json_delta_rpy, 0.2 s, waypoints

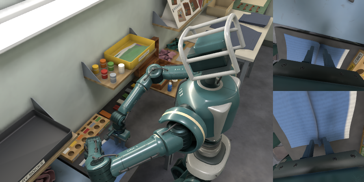R 399 134 833, 0 -1 -100, 100 0 0, 30. L 404 322 832, 0 0 -100, 100 -1 0, 31. Base. Camera -131 836 1958, 39 -65 -65, -85 -52 0

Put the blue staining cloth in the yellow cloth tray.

{"right": {"position": {"x": 0.0, "y": -1.1, "z": -16.2}, "rotation": {"roll": 0.1, "pitch": 0.3, "yaw": 0.0}, "grip": 0.27}, "left": {"position": {"x": -0.2, "y": -1.7, "z": -16.2}, "rotation": {"roll": -0.2, "pitch": 0.0, "yaw": 0.1}, "grip": 0.27}, "base": {"forward": 0.0, "left": -0.2, "turn_left": 0.0}}
